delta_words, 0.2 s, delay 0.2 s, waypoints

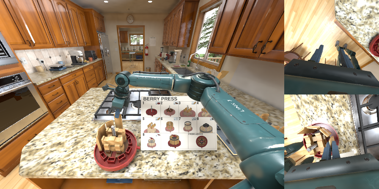R -131 337 392, -26 97 1, 6 0 100, 6. L -512 256 106, -1 100 -2, 89 2 45, 52. Base. Camera 526, 0 48 88, 100 0 0

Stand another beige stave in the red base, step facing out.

R left 1 down 3 near 3 tipaway 0 close 6 L right 0 B500500500
